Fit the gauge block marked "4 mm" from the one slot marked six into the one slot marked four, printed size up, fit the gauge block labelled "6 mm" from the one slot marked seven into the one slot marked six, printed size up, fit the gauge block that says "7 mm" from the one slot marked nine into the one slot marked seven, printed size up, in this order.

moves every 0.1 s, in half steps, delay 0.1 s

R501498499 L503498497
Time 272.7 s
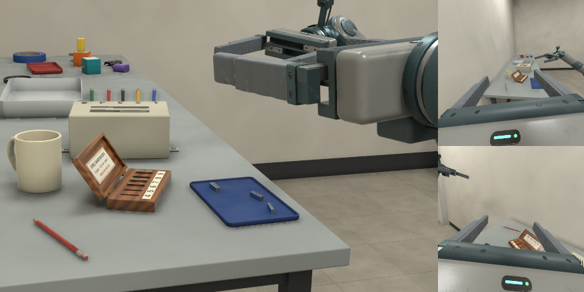C516 R515548558432507427426494567128e632590608 L518524411452507588588495548128e587595357

R487502495
R464510490499500501480
R431522484497498503500 L503498500
R400536477497498503460
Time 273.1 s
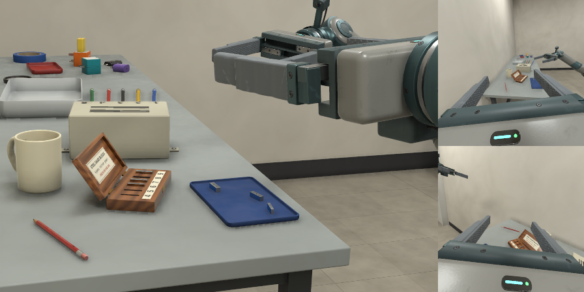C516 R512549557432507427426494567108e630590608 L518524410452507588587495548128e587595357

R382548472500496500465
R375560471507492493471
R382566470515486486500 L503498497
R394570473524482478491
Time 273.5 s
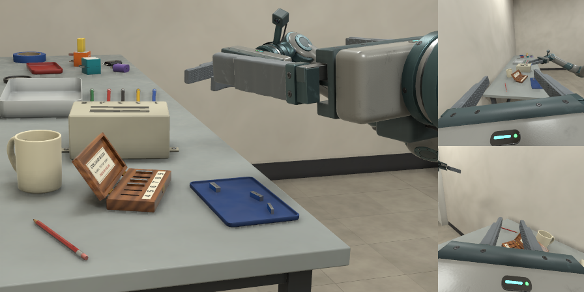C516 R496556553435506425424494565049e616590609 L518524411452507588587495548128e587595357

R413566477531478474500
R433562483537476472500
R448554488538476473500
R461548493539476475500
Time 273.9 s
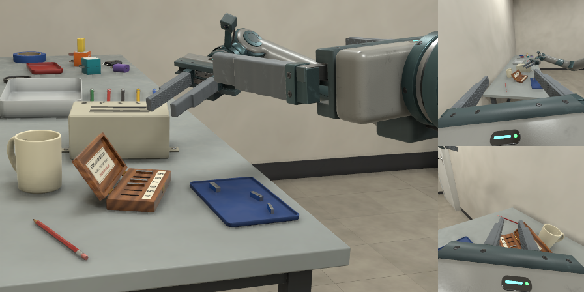C516 R479568549448528419415496553040e596576615 L518524411452507588587495548128e587595357

R471540495536480477500
R479532498533482480500
R486526499529484484500
R489522502528486486500
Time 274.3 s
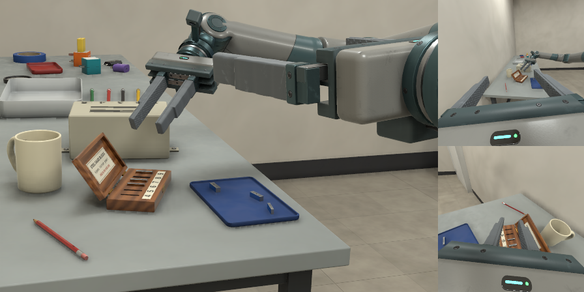C516 R473575547463549421409498541040e582557619 L518524410452507588587495548128e587595357

R490522504527486488500e440482479
R491522502527486488500e436514466
R492522500529484490500e430532456
R490522498530482489500e426528452
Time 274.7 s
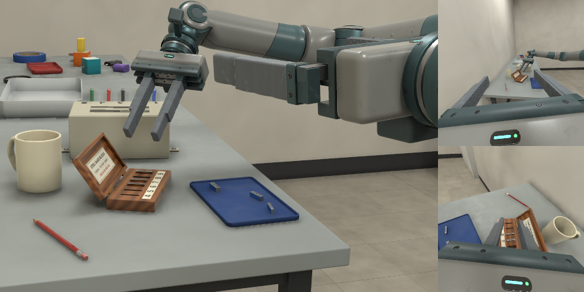C516 R471579548474563427406499533040e572551617 L518524411452507588587495548128e587595357

R492520500530484489500
R493516501526486493500
R496510501520490495500
R500504500511494498500
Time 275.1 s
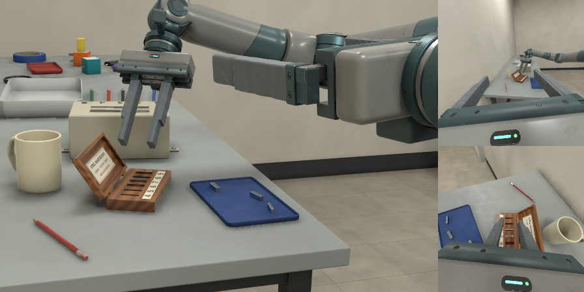C516 R470583548484575435403500524040e562555610 L518524410452507588587495548128e587595357

R501500499
hold
hold
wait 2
R504496499
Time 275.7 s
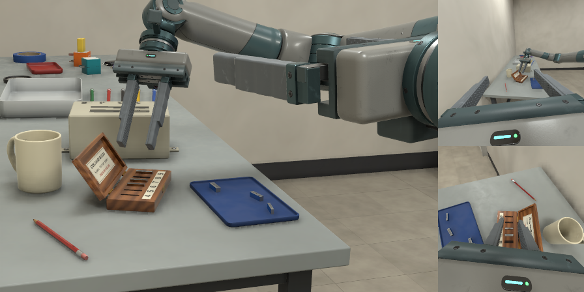C516 R469584548486577438403500522040e559555608 L518524410452507588587495548128e587595357

R506494497
hold
hold
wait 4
R500516497500496500500
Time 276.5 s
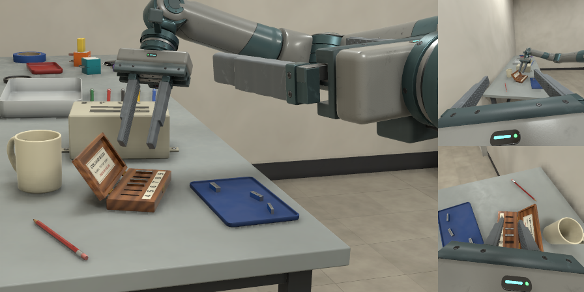C516 R470583548486577438403500522040e559555608 L518524411452507588587495548128e587595357

R500534494500490500500
R499550490500484500500
R500554489500482500500
R500554489500484500500
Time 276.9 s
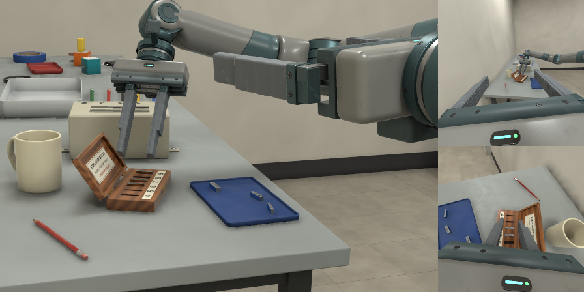C516 R469589547489577437401500517040e558557607 L518524411452507588587495548128e587595357

R503552492
R503542494501494499500
R503530497
R503518497
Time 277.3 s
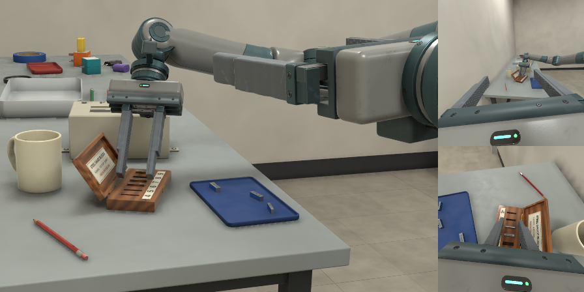C516 R469596546493577436401500511040e556561604 L518524410452507588587495548128e587595357

hold
R503504500
hold
hold
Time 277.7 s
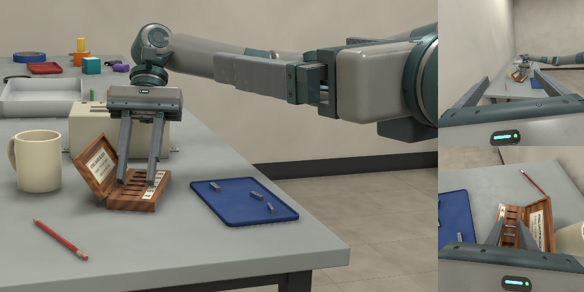C516 R469599546494577437401501510040e556562603 L518524410452507588587495548128e587595357

hold
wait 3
R503496497500500500460
hold
hold
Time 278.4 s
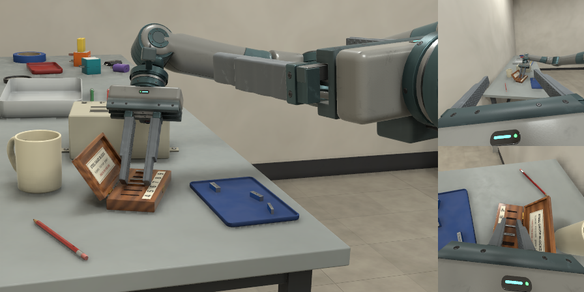C516 R469599546494577437401501511029e556562603 L518524410452507588587495548128e587595357

hold
R501492499
R503484500
R502480493501500501500
R501480483504500502500
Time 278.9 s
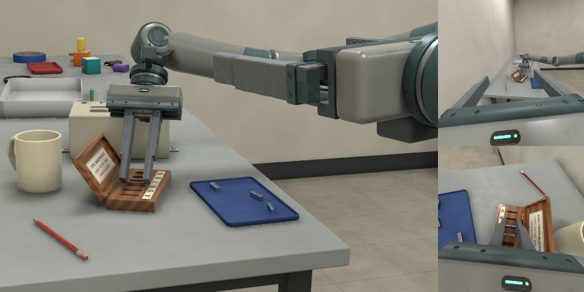C516 R469598546494577437401501511029e556562603 L518524411452507588587495548128e587595357

R497486464507500502500
R496492449510500502500
R497498440511500500500
R497500446510500499500
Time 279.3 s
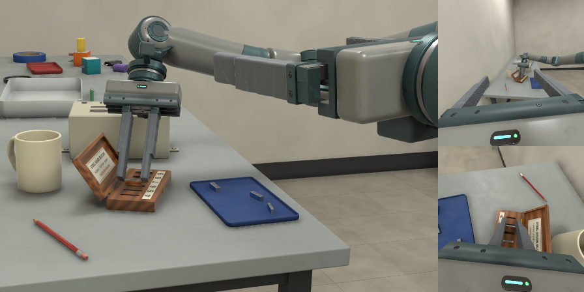C516 R469597542493579439401500511029e554562602 L518524411452507588587495548128e587595357

R499502460507500499500
R500502476
R502502490
hold
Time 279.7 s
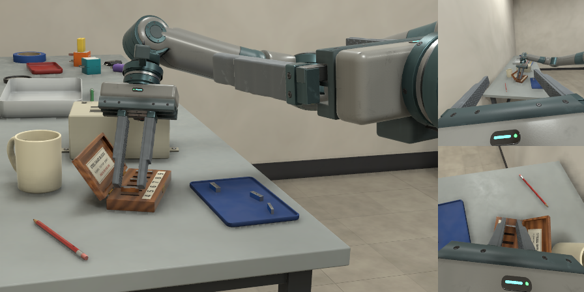C516 R468597535494582443401500510029e551563599 L518524410452507588587495548128e587595357

hold
hold
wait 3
R503502497
R503504497503498500500
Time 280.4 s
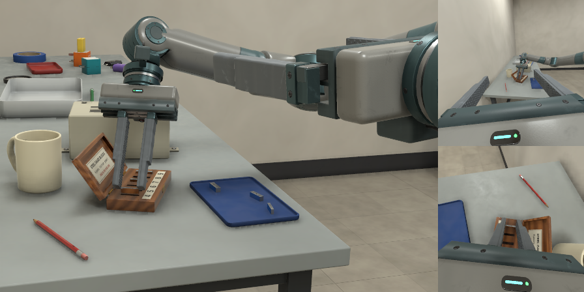C516 R468597534494582443401500510029e551563598 L518524410452507588587495548128e587595357

R503504497500498500500
R502502496
R503502497493500501500
R503502500489500502500
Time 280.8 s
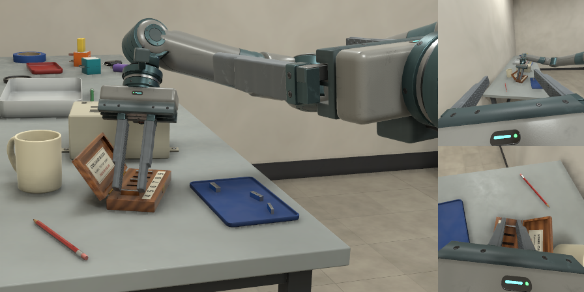C516 R468598534494582443400500510029e551563598 L518524410452507588587495548128e587595357

R503504500487500501500
R503506500489500500500
hold
R503500500496500501500
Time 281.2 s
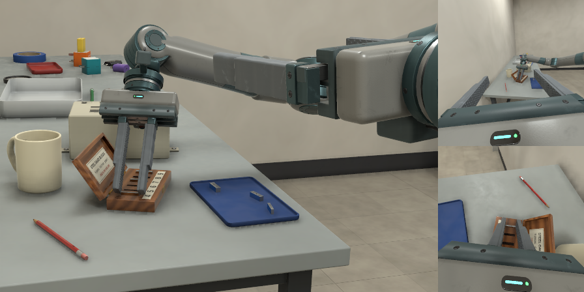C516 R468599534494578438400500510029e552565599 L518524411452507588587495548128e587595357

hold
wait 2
R501500499500500500510
R501500499500500500509
hold
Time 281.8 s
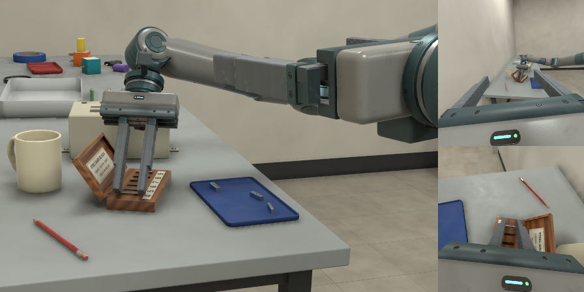C516 R468599534494577436400500510029e553565599 L518524410452507588587495548128e587595357

hold
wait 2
R504498502
R504492516
R507488537
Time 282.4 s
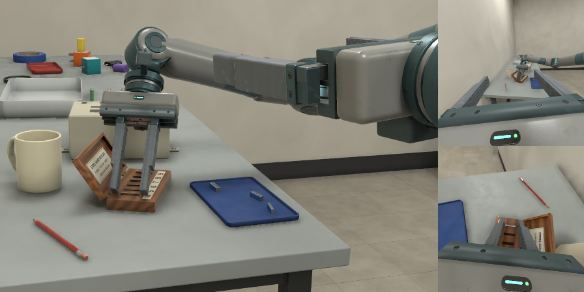C516 R468599534494577436400500510038e553565599 L518524411452507588587495548128e587595357

R509486563
R511490583
R512496581
R510502570
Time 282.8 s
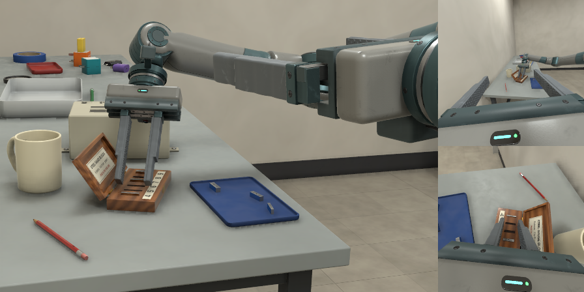C516 R469598544494577436400500510038e555563602 L518524411452507588587495548128e587595357

R508504544
R506506521
hold
hold
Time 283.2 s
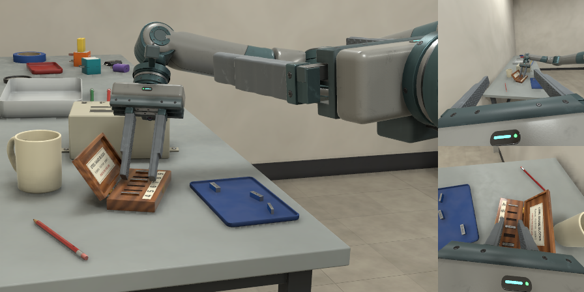C516 R470599552494577436400500510038e558561605 L518524410452507588587495548128e587595357

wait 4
R501496499500500500462
hold
hold
hold
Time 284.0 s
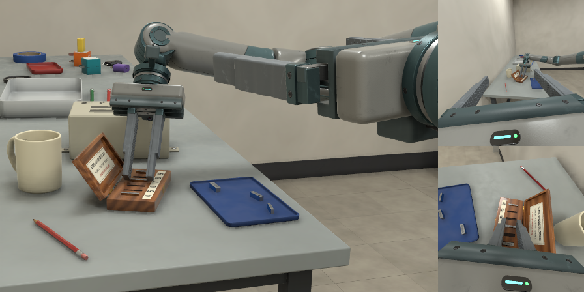C516 R470599552494577436400500510029e558561605 L518524410452507588587495548128e587595357

R503492500
R503484500
R502480493503500500500
R501482480508502500500
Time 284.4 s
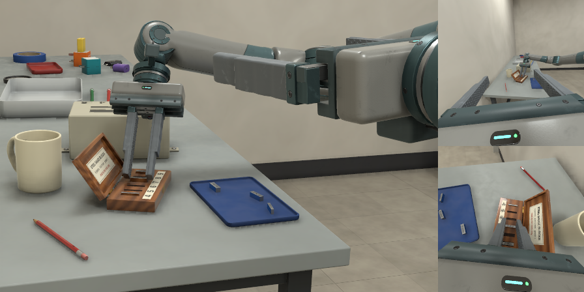C516 R470598552494577436400500510029e558561605 L518524411452507588587495548128e587595357

R500488470513502499500
R499494463516500499500
R498498469513500499500
R499502479
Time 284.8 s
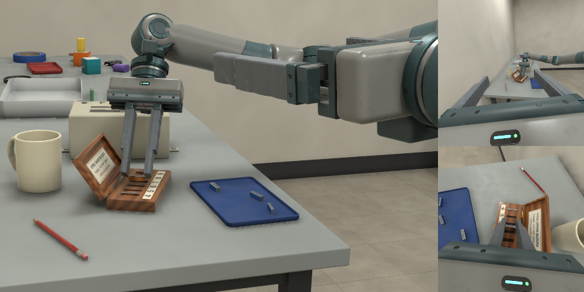C516 R469597548494580441401500510029e556560604 L518524410452507588587495548128e587595357

R502504490
hold
hold
hold
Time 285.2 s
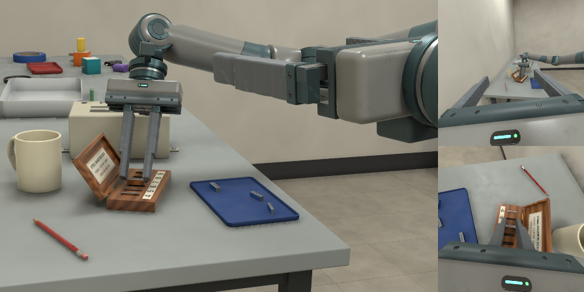C516 R469598546494582444401500510029e554560603 L518524411452507588587495548128e587595357

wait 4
R503500497
R503502497
R502504496499498499500
R502502496497498500500
